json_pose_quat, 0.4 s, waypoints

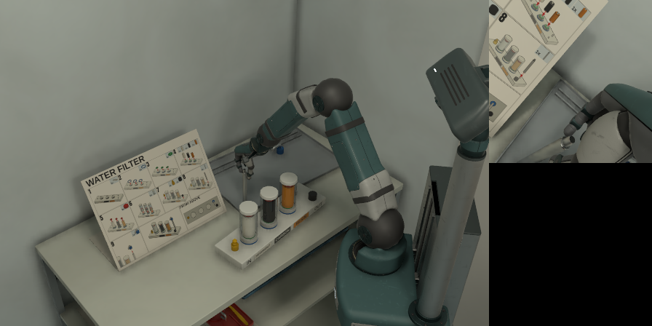R 472 -402 142, -1 1 -100, 70 -72 -1, 16, tips 15 24 124, 16 69 125, 6 43 74. Base. Camera 204 1141 1378, 14 -78 -61, -99 -16 -1
{"arm": {"position": [0.472, -0.402, 0.142], "rotation": [0.005, -0.927, -0.375, 0.001], "gripper": 0.016, "thumb": [0.015, 0.024, 0.124], "index": [0.016, 0.069, 0.125], "middle": [0.006, 0.043, 0.074]}, "base": [0.000, 0.000, 0.000]}

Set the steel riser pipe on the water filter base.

{"arm": {"position": [0.472, -0.402, 0.143], "rotation": [0.003, -0.928, -0.372, -0.001], "gripper": 0.007, "thumb": [0.015, 0.031, 0.124], "index": [0.016, 0.060, 0.126], "middle": [0.006, 0.043, 0.073]}, "base": [0.001, 0.000, 0.000]}
